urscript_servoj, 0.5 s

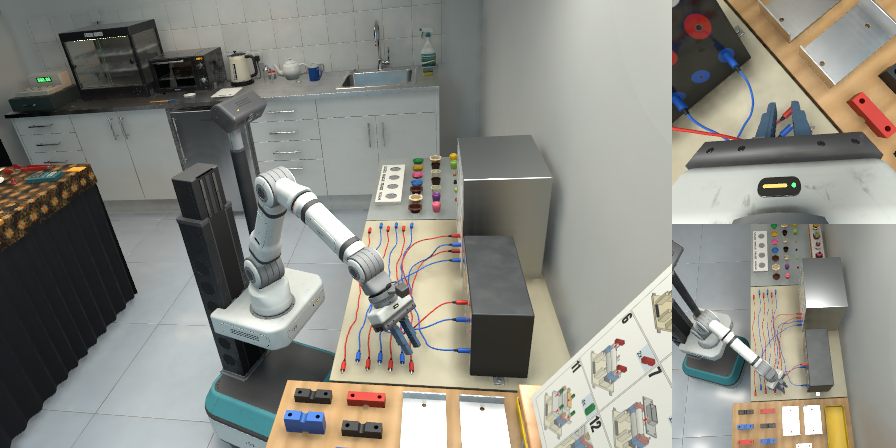R joints 23 22 90 5 34 -8, 679 -248 69, 54 -17 -82, -31 -95 0, 21. Torso joints 226. Base. Camera 998 -1059 909, -45 75 -49, 88 46 -11
servoj([0.3988, 0.3773, 1.5707, 0.0943, 0.5924, -0.1467])
rq_move(207)
set_torso([0.226])
set_base([0.000, 0.000, 0.0000])

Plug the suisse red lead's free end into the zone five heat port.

servoj([0.3049, 0.3930, 1.5643, -0.3670, 0.6476, 0.6290])
